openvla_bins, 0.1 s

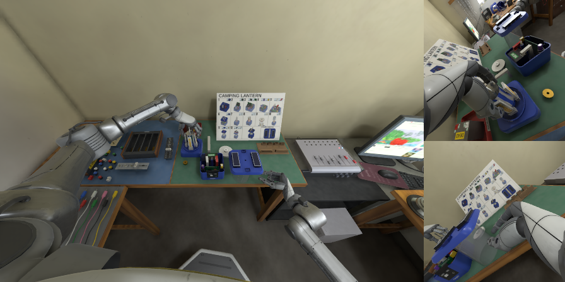R 245 170 684, -87 -18 47, 47 -64 61, 4, tips 16 36 134, 17 65 136, 7 47 80, -11 44 72. L -124 -33 812, 0 69 72, -100 -1 0, 62, tips 12 -11 134, 25 -90 136, 7 -90 135, -11 -43 71. Base. Head 8 46. Camera 683, 0 -69 -72

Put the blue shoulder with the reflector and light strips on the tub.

128 128 128 128 128 128 9 128 128 128 128 128 128 128 128 128 128 128 128 128 128 128 128 128 128 141 127 134 128 128 122 128 128 121 128 128 128 128 128 128 128 128 128
